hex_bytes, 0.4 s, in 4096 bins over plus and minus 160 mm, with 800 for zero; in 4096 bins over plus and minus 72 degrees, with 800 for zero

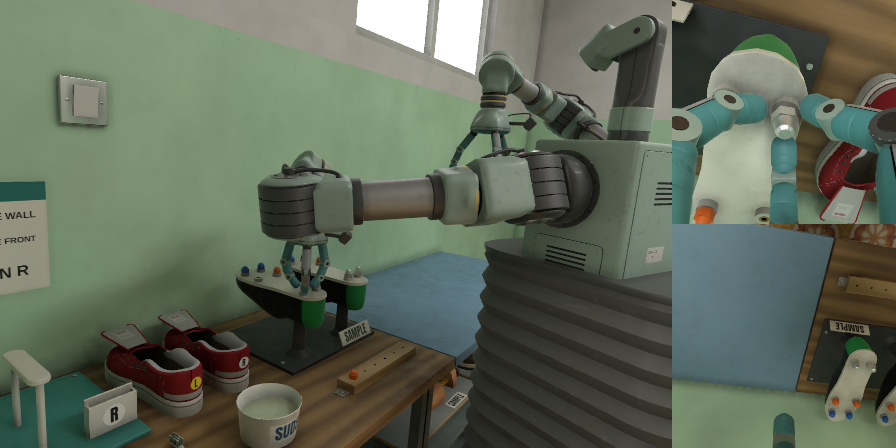R 372 40 1130, 0 100 0, -86 0 -51, 142, tips 0 -82 147, 71 41 147, -71 41 147. L -49 299 944, 0 100 0, 9 0 -100, 25, tips 0 20 146, 18 -10 146, -17 -10 146. Base. Camera 483, 1 17 99, 100 -6 0

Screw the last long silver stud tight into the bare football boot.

8008008008008008000008008008008008008008008008007FB7FF7FB7FE802828E0F8007C78007DD815801825818802800800800
